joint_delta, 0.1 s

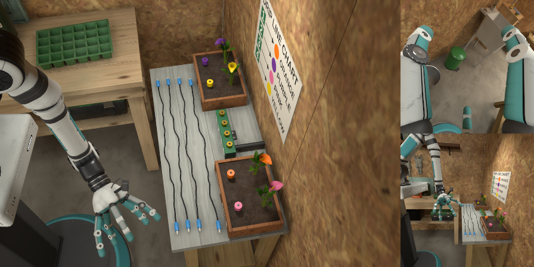R joints -15 34 143 -108 63 -71, 468 -109 279, 51 -74 -43, -85 -39 -34, 158, tips 0 -90 147, 85 -28 147, 53 73 147, -53 73 147, -85 -28 147. Torso joints 871. Base. Camera 684 -465 1342, -1 54 -84, 100 0 -2

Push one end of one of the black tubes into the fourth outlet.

R500500500501500499500 B541507500
